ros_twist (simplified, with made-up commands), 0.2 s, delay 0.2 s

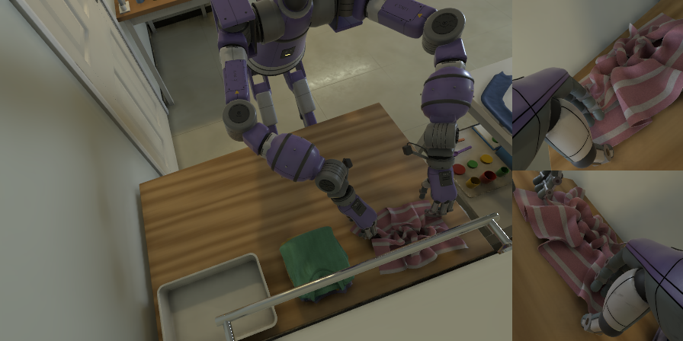R 699 -35 21, 5 2 -100, 87 50 5, 32, tips 15 23 125, 21 70 125, 4 71 125, -13 70 122. L 713 182 20, 5 -1 -100, -98 17 -5, 33, tips 15 -23 124, 21 -71 125, 4 -71 125, -13 -72 122. Base. Camera 901 -330 872, -50 6 -86, 32 94 -11

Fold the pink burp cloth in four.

right_twist: {linear: {x: 0.000, y: 0.000, z: -0.013}, angular: {x: 0.00, y: 0.00, z: 0.00}}
right_gripper: {position: 0.032}
right_thumb: {thumb_x: 0.000, thumb_y: 0.000, thumb_z: 0.000}
right_index: {index_x: 0.000, index_y: 0.000, index_z: 0.000}
right_middle: {middle_x: 0.000, middle_y: 0.000, middle_z: 0.000}
right_ring: {ring_x: 0.000, ring_y: 0.000, ring_z: 0.000}
left_twist: {linear: {x: 0.000, y: 0.005, z: -0.016}, angular: {x: 0.00, y: 0.01, z: -0.05}}
left_gripper: {position: 0.033}
left_thumb: {thumb_x: 0.000, thumb_y: 0.000, thumb_z: 0.000}
left_index: {index_x: 0.000, index_y: 0.000, index_z: 0.000}
left_middle: {middle_x: 0.000, middle_y: 0.000, middle_z: 0.000}
left_ring: {ring_x: 0.000, ring_y: 0.000, ring_z: 0.000}
cmd_vel: {linear: {x: 0.000, y: 0.000}, angular: {z: 0.00}}
